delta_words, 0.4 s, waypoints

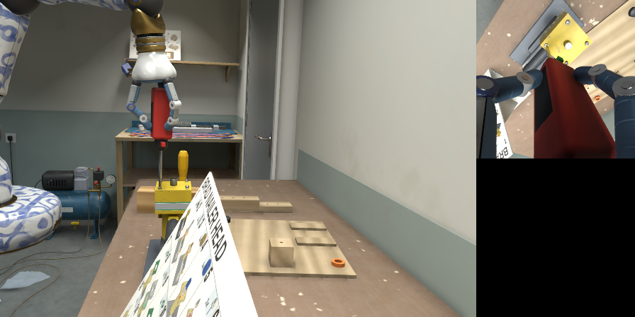R -165 83 835, 10 99 8, 92 -12 37, 38, tips 0 -23 144, 25 16 146, -26 12 145. Base. Camera 400, 1 18 98, 100 -3 0

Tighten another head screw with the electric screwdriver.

R up 4 ccw 11 close 14t501526486i459483473m537480476
